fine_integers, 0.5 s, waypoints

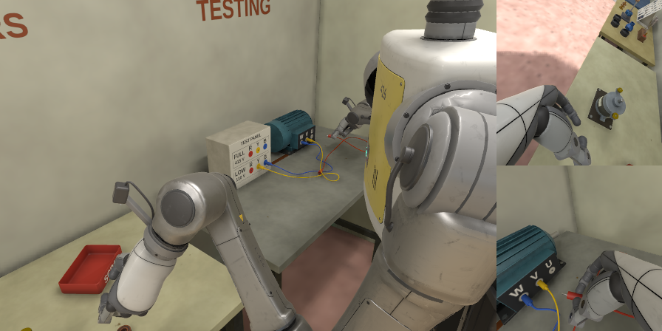R 163 -881 81, 64 4 -77, -15 -97 -18, 0, tips 18 39 122, 20 61 123, 7 49 68, -11 47 60. L 542 185 225, 72 -39 -57, 1 -82 58, 9, tips 17 -33 122, 18 -69 123, 7 -47 80, -11 -44 71. Base. Camera 216 548 649, 20 -87 -45, -98 -20 -4
16261,-88094,8145,-28325,3020,-10183,0,1785,3938,12190,2030,6095,12344,733,4859,6758,-1083,4671,6024,54236,18540,22522,23557,3295,10027,929,1674,-3272,12216,1826,-6914,12345,711,-4727,7976,-1118,-4376,7102,0,0,0

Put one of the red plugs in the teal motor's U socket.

17935,-92046,6787,-28205,7448,-9635,0,1883,5333,11654,2161,4777,11626,732,4812,6798,-1081,4609,6035,54239,18540,22521,23551,3299,10020,951,1661,-3293,12214,1768,-6891,12317,706,-4772,7939,-1120,-4375,7112,1,-3,2
